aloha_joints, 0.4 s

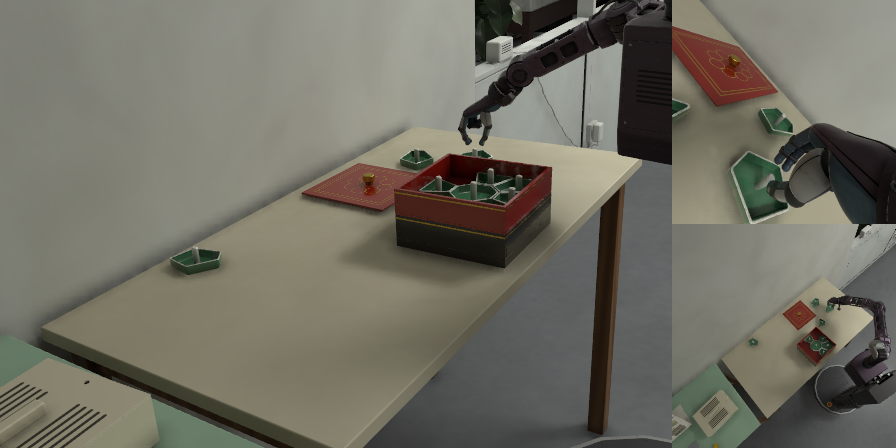R joints 93 43 -123 71 97 -21 8, 634 -237 61, 5 2 -100, 93 35 6, 19, tips 13 23 104, 20 55 105, 5 55 106, -8 34 55, -18 33 50. Torso joints 647. Base. Camera -498 1273 673, 68 -62 -40, -70 -71 -8
[1.616, 0.745, -2.149, 1.234, 1.694, -0.369, 0.147, 0.24, 0.013, 0.023, 0.104, 0.020, 0.055, 0.105, 0.005, 0.055, 0.106, -0.008, 0.034, 0.055, -0.018, 0.033, 0.050, 0.647, 0.000, 0.000, 0.000]

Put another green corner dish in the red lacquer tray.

[1.551, 0.728, -2.127, 1.187, 1.705, -0.347, 0.113, 0.24, 0.013, 0.023, 0.104, 0.020, 0.055, 0.105, 0.005, 0.055, 0.106, -0.008, 0.034, 0.055, -0.018, 0.033, 0.050, 0.647, 0.000, 0.000, 0.000]
